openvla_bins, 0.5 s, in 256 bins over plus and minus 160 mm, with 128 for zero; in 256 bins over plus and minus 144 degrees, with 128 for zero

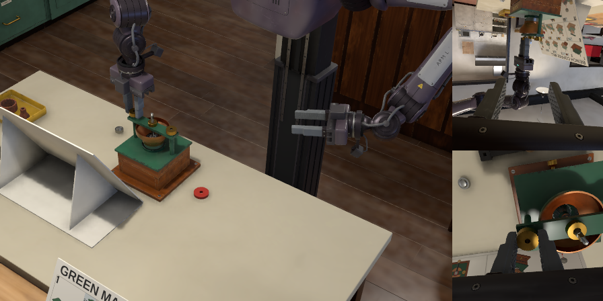R -239 -104 1730, -3 77 63, 79 41 -46, 25. L 177 -70 1628, -97 -6 22, -21 61 -76, 53. Base. Camera 1200, 3 -77 -63

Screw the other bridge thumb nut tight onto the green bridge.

128 129 127 128 134 133 86 128 128 128 128 128 128 122 128 128 128
